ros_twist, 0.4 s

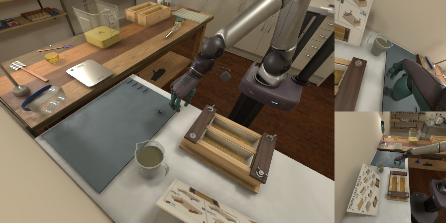R 542 -235 153, -1 0 -100, 94 -34 -1, 28, tips 15 25 124, 24 69 126, 7 68 125, -10 40 66, -21 39 60. Base. Camera 946 -46 625, -55 -35 -76, -59 81 5

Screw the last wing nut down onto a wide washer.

twist: {linear: {x: -0.029, y: -0.191, z: -0.085}, angular: {x: 0.00, y: 0.00, z: 0.25}}
gripper: {position: 0.028}
thumb: {thumb_x: 0.000, thumb_y: 0.000, thumb_z: 0.000}
index: {index_x: 0.000, index_y: 0.000, index_z: 0.000}
middle: {middle_x: 0.000, middle_y: 0.000, middle_z: 0.000}
ring: {ring_x: 0.000, ring_y: 0.000, ring_z: 0.000}
little: {little_x: 0.000, little_y: 0.000, little_z: 0.000}
cmd_vel: {linear: {x: 0.000, y: 0.000}, angular: {z: 0.000}}
